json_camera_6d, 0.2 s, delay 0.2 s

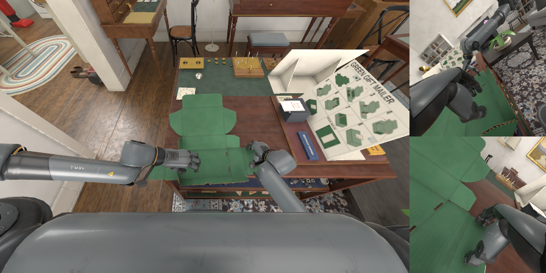R 231 98 707, -7 51 86, 0 -86 51, 74, tips 17 1 123, 28 91 125, 6 92 124, -17 92 121. L -61 132 578, 28 48 83, -95 24 18, 32, tips 16 -22 123, 26 -70 125, 6 -71 124, -15 -71 121. Base. Head 0 58. Camera 1469, 0 -53 -85
{"right": {"position": [0.231, 0.098, 0.707], "rotation": [-0.998, -0.036, -0.059, 0.000, -0.857, 0.515], "gripper": 0.074, "thumb": [0.017, 0.001, 0.123], "index": [0.028, 0.091, 0.125], "middle": [0.006, 0.092, 0.124], "ring": [-0.017, 0.092, 0.121]}, "left": {"position": [-0.061, 0.132, 0.578], "rotation": [0.117, 0.843, -0.526, -0.953, 0.244, 0.178], "gripper": 0.032, "thumb": [0.016, -0.022, 0.123], "index": [0.026, -0.070, 0.125], "middle": [0.006, -0.071, 0.124], "ring": [-0.015, -0.071, 0.121]}, "base": [0.000, 0.000, 0.000], "head": [0.001, 1.011]}

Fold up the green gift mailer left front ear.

{"right": {"position": [0.232, 0.107, 0.717], "rotation": [-0.997, -0.045, -0.064, 0.003, -0.842, 0.540], "gripper": 0.075, "thumb": [0.018, 0.003, 0.124], "index": [0.028, 0.091, 0.125], "middle": [0.006, 0.097, 0.126], "ring": [-0.017, 0.092, 0.121]}, "left": {"position": [-0.047, 0.134, 0.574], "rotation": [0.268, 0.817, -0.511, -0.922, 0.371, 0.109], "gripper": 0.032, "thumb": [0.016, -0.023, 0.123], "index": [0.026, -0.070, 0.125], "middle": [0.006, -0.071, 0.125], "ring": [-0.015, -0.071, 0.121]}, "base": [0.000, 0.000, 0.000], "head": [0.002, 1.010]}
